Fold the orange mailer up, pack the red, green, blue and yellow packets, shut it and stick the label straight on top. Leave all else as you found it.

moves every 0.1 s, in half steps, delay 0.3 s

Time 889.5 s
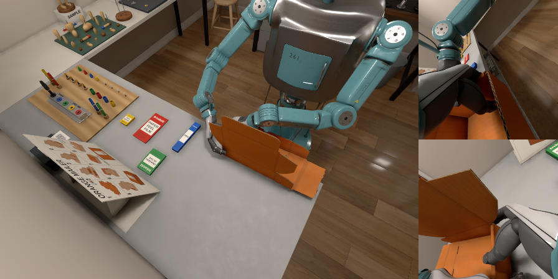C556 R511692376584521450446544428069t493507621i521591626m504591625e502675489 L522707396493600494588503453030t515475624i521431625m504431625e616669388

Rt516496502
R502498501 L500502500
R504498501 L500504500
R504498501
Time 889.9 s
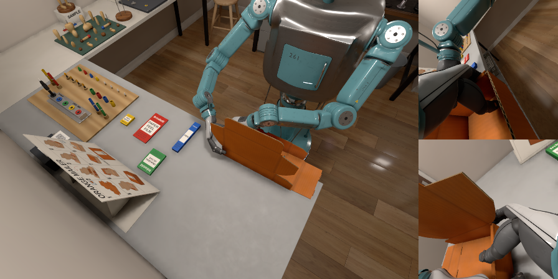C556 R511692376584520450446544428071t506505624i521591626m504591625e502675489 L522707396493600494588503453030t515475624i521430625m504431625e616669388

Rt501500500
hold
hold
R490500499501496502500t500504500i500496500m500495500 L502486507500502500500t500506500i500495500m500494500
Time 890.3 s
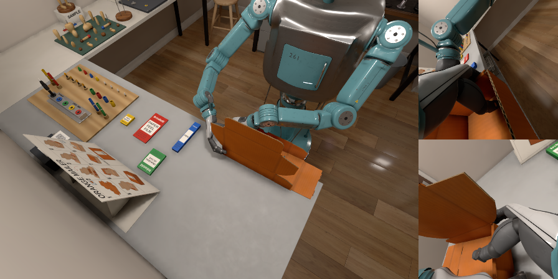C556 R512692376584520450446544428074t515502625i521591626m504591625e502675489 L522707396493600494588503453030t515475624i521430625m504431625e616669388

R482498497503492505500t500509500i500491500m500490500 L502468513500504500500t500508500i500493500m500492500
R478496496503492505500t500511500i500489500m500488500 L500438513500504500500
R480498496501494504500t500511500i500489500m500490500 L504414507500504500500
R485498500498496506500t500503500i500495500m500495500 L527412487493508502500
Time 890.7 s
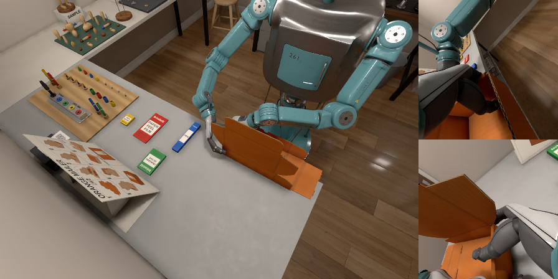C556 R510692376585522452448544427066t515506625i521587626m504587625e501674487 L522704397493600494587503452038t515479624i521427625m504426625e616668388

R489496503498498508500t500503500i500497500m500497500 L553428461486510504500
R483492508493498517500t500499500m499500500 L572460438480508511500
R474486511490496526500t500505500i500495500m500498500 L579492423476504518500
R469484514487496532500t500501500i500499500m500499500 L578518417475502522500
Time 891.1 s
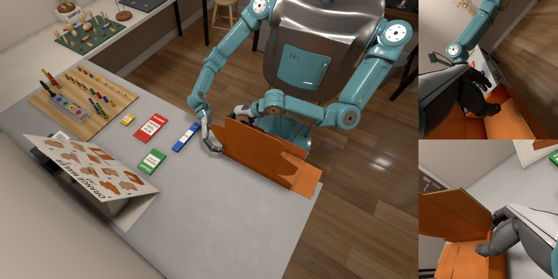C556 R506691376586526455448541425049t515514625i521578626m504578625e499672486 L528687394491599489585502447045t515483624i521423625m504423625e618664381

R471482514484496533500t500504500i500497500 L568536418477500521500
R480482511484494533500t500501500i500502500 L545560430485500514500
R490478507482494532500 L524580447492500506500
R496480505484494527500 L509582469
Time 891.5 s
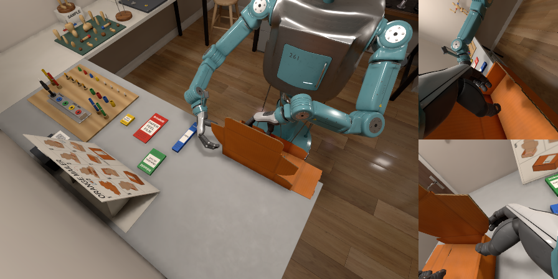C556 R500688378580539454444522421044t515516625i521575626m504577625e497670489 L543689377476593472583505445045t515483624i521423625m504423625e640668375

R500484506488496519500t500499500 L501570488
R502492507493498510500 L499552498
R504498509e494496513 L500536500
R511498518501498502500 L500520500
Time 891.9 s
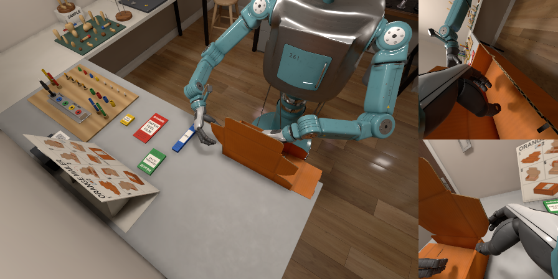C556 R499685380573549453444502417044t515517625i521577626m504577625e496670492 L546705369474591469583505445045t515483624i521423625m504423625e647672378

R519500526505498506500 L502518501
R531500530505500510500 L501518498t502500501
R540500528509500513500 L501518498
R549500518511500514500i500498500 Lt503499501
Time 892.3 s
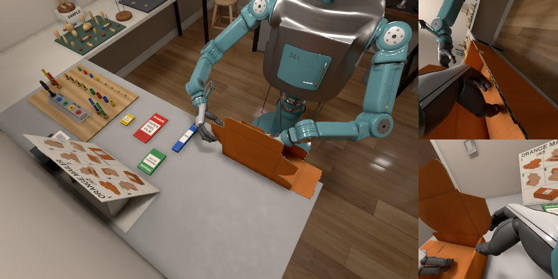C556 R501684384571552453445500416045t515517625i521578626m504577625e495669497 L546708369473591468583505445045t513484624i521424625m504423625e647673379

R557498506511502512500 Lt503499501i501499501
R559496492508510509500i500495499
R556496479505520506500 Lt504498501i501498501
R549494468502528501500i501493499
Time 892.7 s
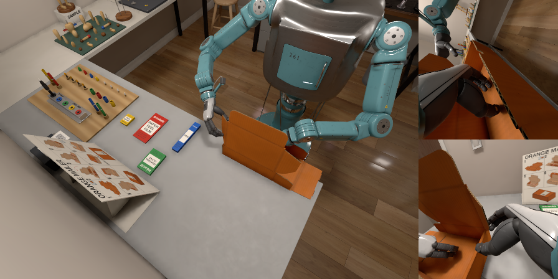C556 R510684389565562456443500418047t515517625i520581626m504577625e495668502 L546708369474591468583505445045t513484624i521424625m504423625e647673379

R540496462500534500500
R530498455500536500500 Li501497500
R522500452500534500500i501500501 Lt505498500
R515500456500530500500i501501501
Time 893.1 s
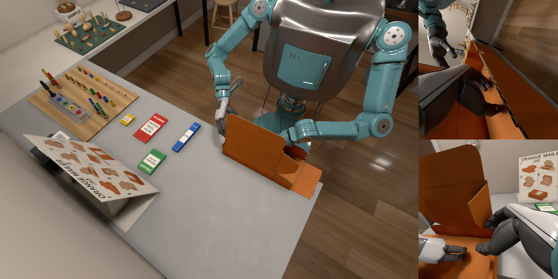C556 R519683383553565445428500430044t515516625i521574625m504577625e504677495 L546708369474591468583505445045t514484625i521424626m504423625e647673379

R508500465501524498500i501502501
Ri501503500
R502502501500496500500i501504500
R499500525500480500500
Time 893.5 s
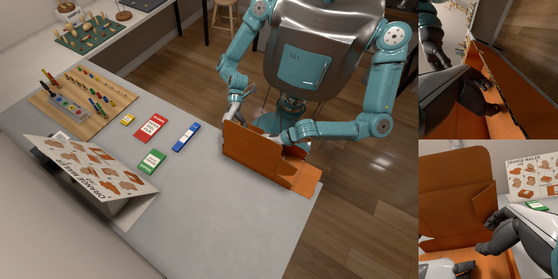C556 R522683375540564435415500447043t515516625i521573625m504577625e516684485 L546708369474591468583505445045t514483624i521423625m504423625e647673379

R500498544500470500500i500504500 Lt506499500
R501494552503466503500
R504490551507464506500i500502501
R509482548511466512500i500501501 Lt506498501
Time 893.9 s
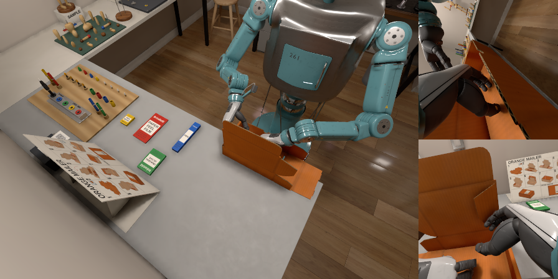C556 R523682380547564440421500438045t515516625i522576625m504577625e511682490 L546708369474591468583505445045t514483624i521423625m504423625e647673379

R512476545512468516500e445450517
R513478535508468521500i499499500 L502508499
R509484526503466526500i499498499 L502494501
R508492515493460531500 L507462504
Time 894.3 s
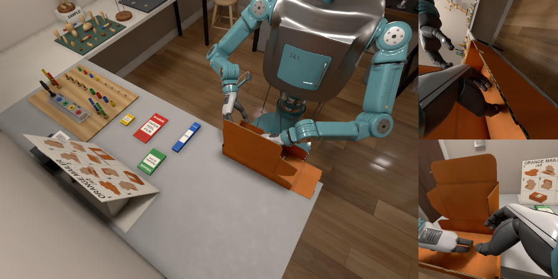C556 R525679391554572457439499421046t515516625i522579626m504577625e499673498 L546708369473591468583505445045t514483624i521423625m504423625e647673379

R508496507484456535500 L516428509501498502500t504500500i500501500
R510500503479456536500 L528408510505494504500t497501500
R508502502479456538500 L538412511512488501500t496501499
R508500502479456538500 L541440503522474502500t496501499i499501500
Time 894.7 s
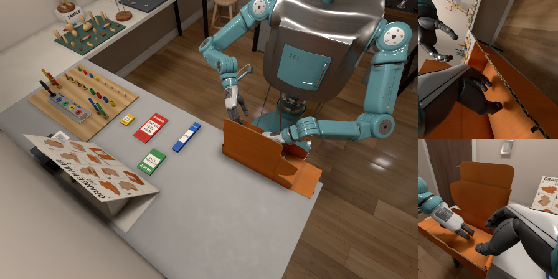C556 R527677395547582468465484408045t515516625i521576625m504577625e492666500 L548700370474591469583505445044t520482625i522422626m504423625e648671377

R507500504479456536500 L541470495532462505500
R507502504479456536500 L541488489536454504500t499501500
R509502505479456536500 L541490487538452505500
R509502505479456538500 L541492487538452505500
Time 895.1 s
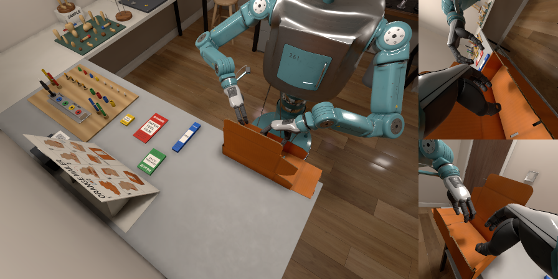C556 R528677396534588467503464407045t515516625i521577625m504577625e488660501 L556687371476595478591515462045t516483624i521423626m504423625e655670376

R507502504479456538500 L541494489538454507500
R507502504479456538500 L543494489538454505500
R509502505479456538500 L543494489538452505500
R509502505479454538500 L543494488538452505500
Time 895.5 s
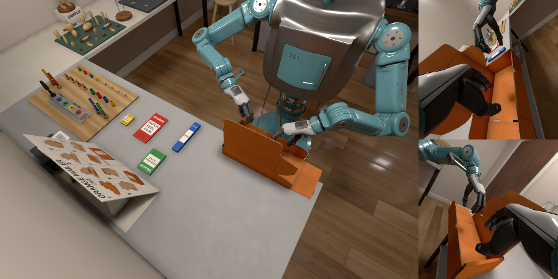C556 R529678397521590462542457420045t515516625i521577625m504577625e485655501 L565685369476597497597524501045t516483624i521423626m504423625e664673380

R508504502481456536500 L543494489538452507500
R512510487489466536500 L543494489538452505500
R518520468499480539500 L543494489538454505500
R524538438512498539500 L543494488538454505500e525516536
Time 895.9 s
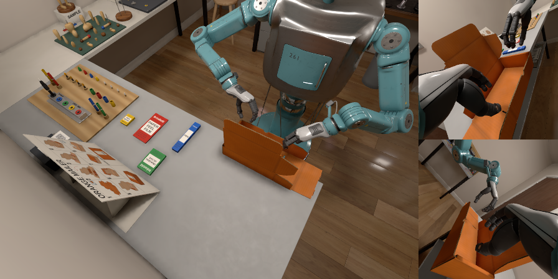C556 R531678397511588454576463446045t515516625i521577625m504577625e484653498 L574683367470594515588522541045t516483624i521423626m504423625e673676386

R525554420519514535500 L545498488538454507500
R517574420516514525500 L546512484538460511500
R504590435507508512500 L550532479538470519500
R497588462501504504500 L551558469535484529500
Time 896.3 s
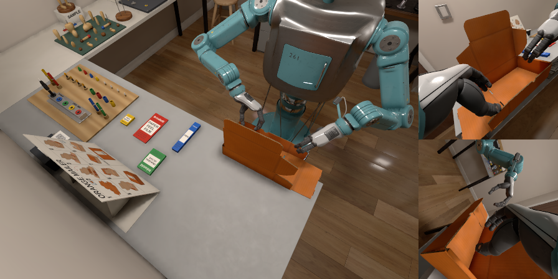C556 R534686386489591460585488449045t515516625i521577625m504577625e488656479 L583682366458586528567509573045t516483624i521423626m504423625e679679394

R496576484 L549574462530494534500
R499560496 L536558469517496526500
R499544498 L519530485508498515500
R498526499500500500500 L506510495
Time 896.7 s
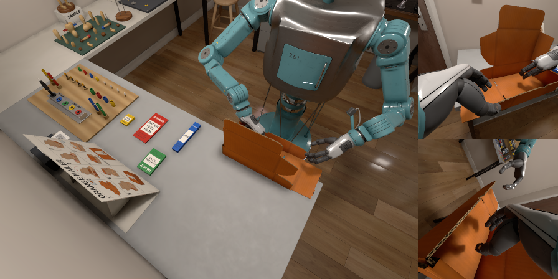C556 R535703377482591463584495445045t515516625i521577625m504577625e495662471 L593692360439567542556499583045t516483624i521423626m504423625e688680407

R499518502
R499518502 L498502499
R498518501t502501500
Rt503501500
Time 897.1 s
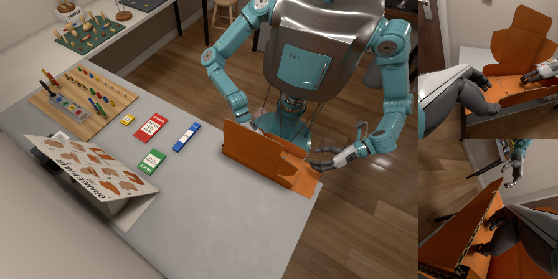C556 R535708376481591463583495445045t513516624i521576625m504577625e496664472 L596695358434561544555500583045t516483624i521423626m504423625e689680409

hold
Rt504501500
Ri501501501
Rt505502501
L497500497
hold
Rt505502500
hold
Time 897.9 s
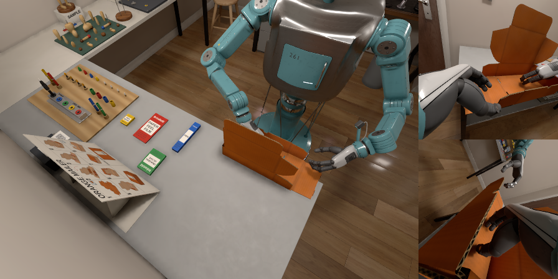C556 R535708376481591462584495445045t514516624i521576625m504577625e496664472 L595695358434561544555500583045t516483624i521423626m504423625e689681409

Rt506502500
Ri501502500 L498508501
L492520506500498500500
L485532510
L478542512
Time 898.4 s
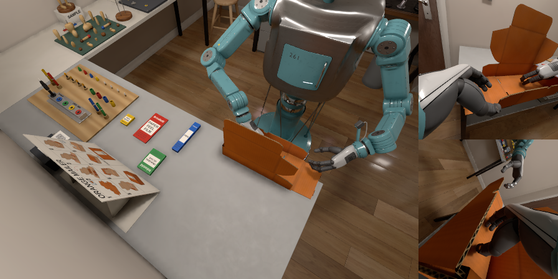C556 R535708376481591462584495445045t514516624i521576626m504577625e496664472 L595696358434561544555500583045t516483624i521423626m504423625e689681409

Rt506502500 L469540512
L459528511
L451516498497500495500
Rt507503500 L445504476494500492500
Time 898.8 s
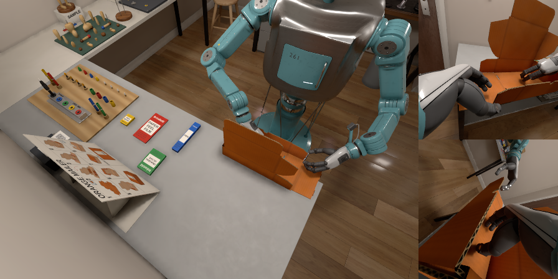C556 R535708376481591462584495445045t514517624i522577625m504577625e496664472 L591703361434561543555500584045t516483624i521423626m504423625e685684412

L439498466493498488500
Rt507503501i500501500 L432494468492498485500e430508461
L428494483492502485500e428508467
L425496501491506487500t500498500
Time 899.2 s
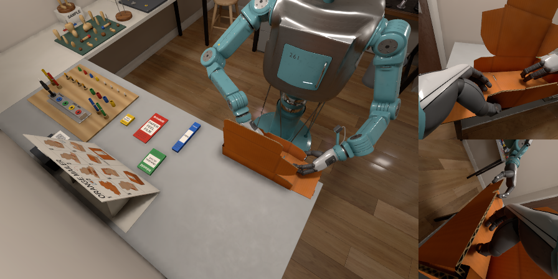C556 R535708376481591462584495445045t515517624i522577625m504577625e496664472 L579705358437566541554500584046t515484624i521423626m504423625e675686407

L431498522494512492500
L440500541497520497500t501497500
L454502551498524499500
Ri499500501 L470504552500524500500t502499500
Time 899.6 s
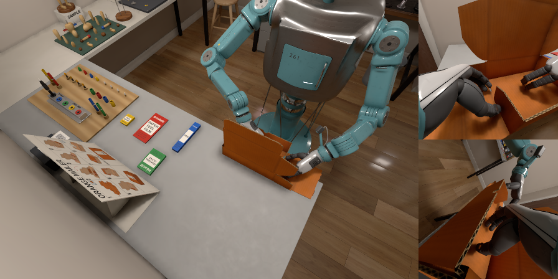C556 R535708376480591463584496445045t515517625i522577625m504577625e496664471 L565704358445574540558500581046t514484624i521423626m504423625e662687401

Rt508502500 L485504544500520500500
L494504534500514500500
Lt502501500
L500502500
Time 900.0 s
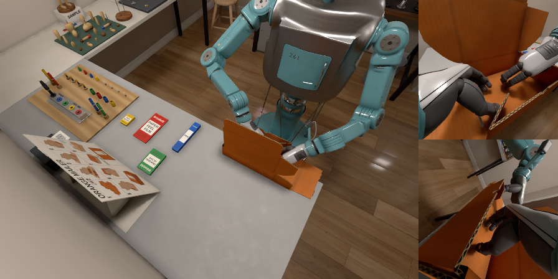C556 R535708376480591463584496445045t515517625i521577626m504577625e496664471 L558705368453574548571500570043t515482624i521423626m504423625e658687400

L504500478502490501500t502503500
Ri500500499 L515498450500478500500t501503500
L532500434500472500500
Ri501500499 L551502433502472501500
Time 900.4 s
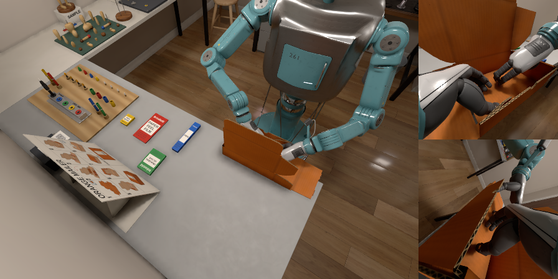C556 R535708376481591463584495445045t515517625i521577626m504577625e496664471 L558704369453574548571500570043t516482624i521423626m504423625e658687400

Rt508502500 L565498435505476506500t499501500
L571494435509486513500t499500500
L567492428512494516500
L556492414512498516500
